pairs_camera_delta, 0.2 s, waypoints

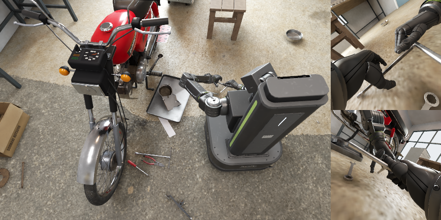R 512 -207 1786, -53 9 84, -54 -80 -26, 0, tips 56 80 66, 19 40 55, 4 41 52, -10 37 46, -24 38 43. L 461 -234 1801, 31 43 85, -65 75 -15, 32, tips 13 -9 104, 13 -71 106, 5 -37 63, -8 -34 56, -18 -33 50. Base. Camera 1551, -7 -47 -88

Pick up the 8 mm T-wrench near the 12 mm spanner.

R: position x=+0 y=+0 z=+0 rotation rx=-0.2 ry=+0.1 rz=+0.0 grip=+1 thumb thumb_x=-1 thumb_y=+0 thumb_z=+1 index index_x=+1 index_y=+1 index_z=-3 middle middle_x=+0 middle_y=+1 middle_z=-3 ring ring_x=+0 ring_y=+2 ring_z=-3 little little_x=+0 little_y=+0 little_z=+0 | L: position x=-11 y=-8 z=+11 rotation rx=+8.7 ry=-0.9 rz=-1.4 grip=-10 thumb thumb_x=+0 thumb_y=-6 thumb_z=+0 index index_x=+0 index_y=+8 index_z=+0 middle middle_x=+1 middle_y=+0 middle_z=+0 ring ring_x=+0 ring_y=+0 ring_z=+0 little little_x=+0 little_y=+0 little_z=-1 | base forward=+0 left=+0 turn_left=+0.0
